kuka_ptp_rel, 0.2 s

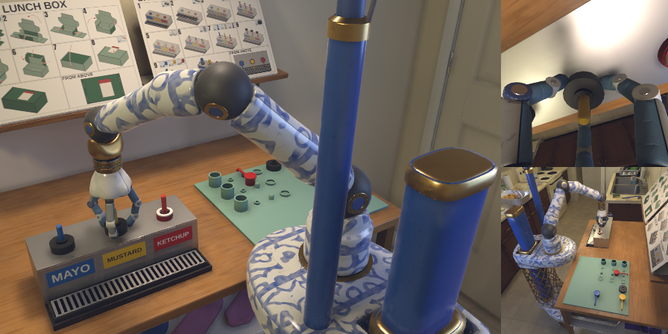R joints -80 42 -48 92 35 61 168, 395 371 130, 0 0 -100, -83 -56 0, 45, tips 0 -32 146, 25 16 146, -27 15 146. Torso joints 577. Base. Camera -550 630 790, 73 -49 -47, -54 -84 2

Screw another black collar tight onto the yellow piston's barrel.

PTP_REL {A1 0.03, A2 0.01, A3 0.05, A4 -0.04, A5 -0.03, A6 0.00, A7 0.04}
GRIP(48.9)
SET_thumb({thumb_x 0.0, thumb_y -10.2, thumb_z 2.1})
SET_index({index_x 12.1, index_y 7.2, index_z 4.1})
SET_middle({middle_x -12.0, middle_y 4.2, middle_z 3.1})
